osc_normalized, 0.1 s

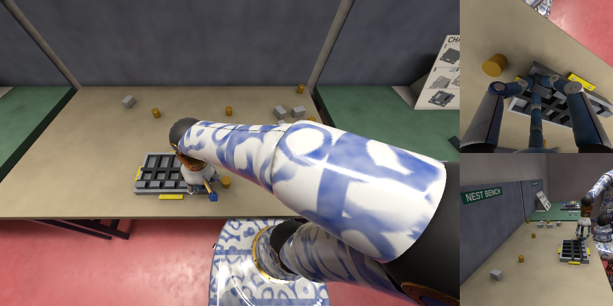R 245 241 917, 9 5 -100, 0 100 5, 16, tips 0 -14 145, 15 8 146, -16 8 147. Base. Head 0 55. Camera 12 151 1416, 57 0 -82, 0 -100 0

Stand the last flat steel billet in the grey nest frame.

[-0.002, 0.003, -0.009, -0.008, -0.014, 0.000, 0.98, 0.000, 0.000, 0.000, 0.000, 0.000, 0.000, 0.000, 0.000, 0.000, 0.000, 0.000, 0.000, 0.000, 0.000]
